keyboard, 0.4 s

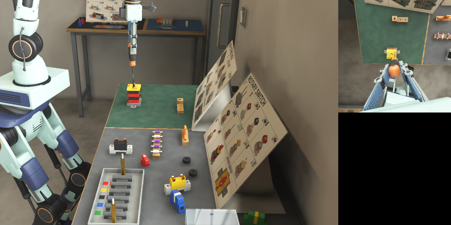R -146 415 1427, -3 100 1, 28 1 -96, 31. Base. Camera 681, 1 45 89, 100 -2 0

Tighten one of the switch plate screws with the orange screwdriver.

> w1 e51 x9
